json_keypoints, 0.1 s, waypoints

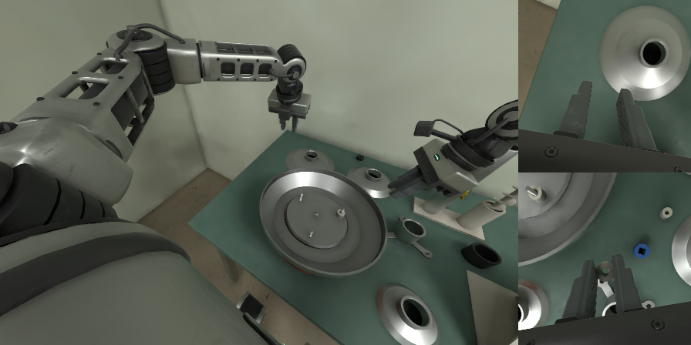R 516 -72 163, -10 36 -93, 96 27 0, 17. L 585 262 190, 34 6 -94, 17 -98 0, 27. Base. Head 35 45. Camera 106 47 490, 58 41 -71, 57 -82 0
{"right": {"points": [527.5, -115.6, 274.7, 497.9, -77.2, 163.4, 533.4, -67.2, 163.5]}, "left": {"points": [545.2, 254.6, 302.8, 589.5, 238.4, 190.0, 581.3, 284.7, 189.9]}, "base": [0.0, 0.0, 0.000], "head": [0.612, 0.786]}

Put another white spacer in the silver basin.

{"right": {"points": [517.6, -87.0, 295.7, 495.5, -45.6, 184.8, 514.8, -40.3, 184.8]}, "left": {"points": [544.8, 254.5, 301.7, 589.4, 238.6, 188.9, 581.2, 284.9, 189.0]}}
